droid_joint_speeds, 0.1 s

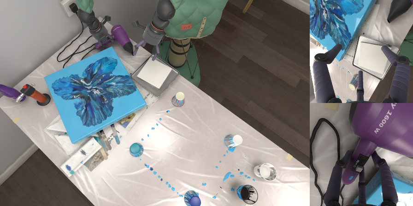R joints 64 17 29 99 -18 30 -45, 206 -522 24, -10 18 -98, 5 98 18, 54. L joints -49 27 57 66 -16 19 147, 396 -311 165, 20 -42 -89, -97 3 -23, 100. Torso joints 222. Camera 926 -312 926, -33 4 -94, 9 100 1

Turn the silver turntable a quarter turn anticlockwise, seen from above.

[0.00, 0.00, 0.00, 0.00, 0.00, 0.00, -0.01, 0.71, 0.00, -0.02, 0.01, 0.02, -0.01, -0.01, 0.01, 0.02, 0.000]
